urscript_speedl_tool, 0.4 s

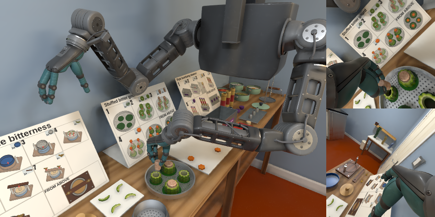R -279 203 574, 0 100 0, -64 0 -77, 96, tips 15 -12 123, 21 106 124, 4 106 125, -13 107 122. L -20 499 644, -9 99 -9, 70 0 -71, 17, tips 15 -30 124, 24 -62 125, 7 -62 125, -10 -43 56. Camera 1427, 0 40 92, 100 0 0

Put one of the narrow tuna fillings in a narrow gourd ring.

speedl(in_tool([0.000, 0.000, 0.000, 0.00, 0.00, 0.00]), a=5) # right
rq_move(0) # right
set_thumb([0.000, 0.000, 0.000]) # right
set_index([0.000, 0.000, 0.000]) # right
set_middle([0.000, 0.000, 0.000]) # right
set_ring([0.000, 0.000, 0.000]) # right
speedl(in_tool([-0.031, 0.013, 0.024, 0.00, 0.00, 0.00]), a=5) # left
rq_move(249) # left
set_thumb([0.000, 0.000, 0.000]) # left
set_index([0.000, 0.000, 0.000]) # left
set_middle([0.000, 0.000, 0.000]) # left
set_ring([0.000, 0.000, 0.000]) # left
